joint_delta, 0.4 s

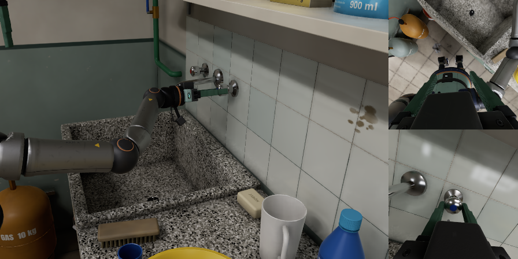R joints 69 40 -54 64 -18 -61 60, 710 -514 1136, 71 -70 0, -68 -68 27, 41. L joints 155 -7 -100 51 -26 115 -113, 279 -53 1330, 0 0 -100, 0 -100 0, 80. Torso joints 333. Camera -368 -869 1512, 84 35 -42, 39 -92 2

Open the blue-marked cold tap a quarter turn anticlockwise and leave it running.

R556520386494550488124490 L499500499499499500499500
